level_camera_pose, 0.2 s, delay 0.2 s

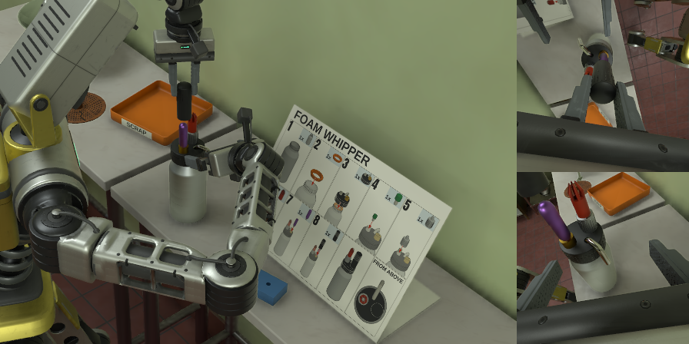R -33 1062 1405, -43 48 76, 87 -1 49, 110. L -99 924 1429, 0 100 -1, -98 0 -17, 28. Base. Camera 1262, 3 62 78, 100 -5 0
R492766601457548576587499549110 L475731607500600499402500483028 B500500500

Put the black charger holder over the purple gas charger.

R484776598476533591597500526110 L475731607500600500401500483020
